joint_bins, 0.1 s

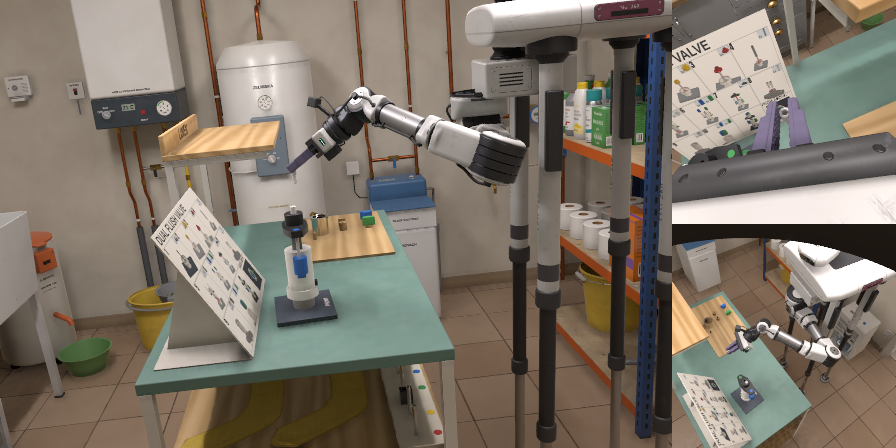R joints -91 90 68 141 112 64 -49, 689 84 300, 81 -11 -57, -13 -99 0, 11. Torso joints 679. Base. Camera 483 1548 572, 8 -96 -28, -99 -5 -10

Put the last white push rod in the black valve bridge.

122 130 124 124 127 133 126 19 128 128 128 128
